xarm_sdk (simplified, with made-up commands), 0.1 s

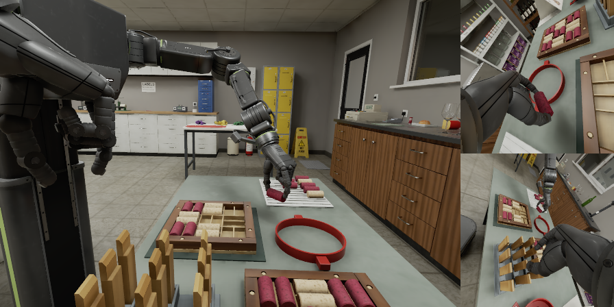R 452 -300 243, 0 0 -100, 34 94 0, 15, tips 12 20 104, 13 60 105, 5 36 62, -9 34 55, -18 32 50. L 576 122 88, 0 0 -100, -84 54 0, 29, tips 12 -10 105, 12 -66 105, 5 -37 53, -8 -34 48, -18 -34 43. Base. Camera 652 -443 301, -33 92 -21, 94 34 2
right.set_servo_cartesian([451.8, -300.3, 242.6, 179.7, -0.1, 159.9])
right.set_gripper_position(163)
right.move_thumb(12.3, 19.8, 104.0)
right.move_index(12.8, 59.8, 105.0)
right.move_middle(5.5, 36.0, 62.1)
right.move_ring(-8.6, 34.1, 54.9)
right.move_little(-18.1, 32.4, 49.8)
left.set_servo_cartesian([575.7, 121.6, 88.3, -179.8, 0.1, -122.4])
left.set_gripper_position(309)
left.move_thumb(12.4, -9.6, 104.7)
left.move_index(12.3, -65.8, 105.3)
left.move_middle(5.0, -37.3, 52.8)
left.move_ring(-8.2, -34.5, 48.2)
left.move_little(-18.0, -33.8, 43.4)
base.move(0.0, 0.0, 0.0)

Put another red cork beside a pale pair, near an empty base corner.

right.set_servo_cartesian([451.8, -300.3, 242.5, 179.8, -0.1, 159.9])
right.move_thumb(12.5, 20.3, 104.0)
right.move_index(12.8, 59.7, 105.0)
right.move_middle(5.5, 36.1, 62.2)
right.move_ring(-8.6, 34.2, 55.0)
right.move_little(-17.5, 32.5, 49.2)
left.set_servo_cartesian([534.8, 62.1, 87.7, -180.3, -0.2, -140.9])
left.set_gripper_position(146)
left.move_thumb(13.0, -25.9, 102.7)
left.move_index(13.9, -50.1, 102.5)
left.move_middle(5.0, -37.3, 52.6)
left.move_ring(-8.2, -34.6, 48.1)
left.move_little(-18.0, -34.9, 42.4)
base.move(-0.2, 0.0, 0.0)
